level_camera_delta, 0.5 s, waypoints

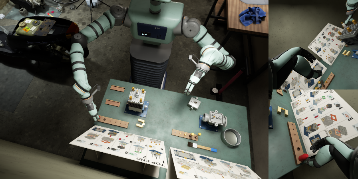R -229 889 299, 0 100 0, 33 0 -94, 30, tips 12 19 104, 20 61 105, 5 61 105. L 263 727 373, -22 90 -37, 46 43 78, 37, tips 12 -14 105, 17 -64 105, 4 -64 106. Base. Camera 969, -1 89 46, 100 1 0

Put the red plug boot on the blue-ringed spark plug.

R501531499500500500501t500500500i500500500m500500500 L500500500500500500499t500500500i500500500m500500500
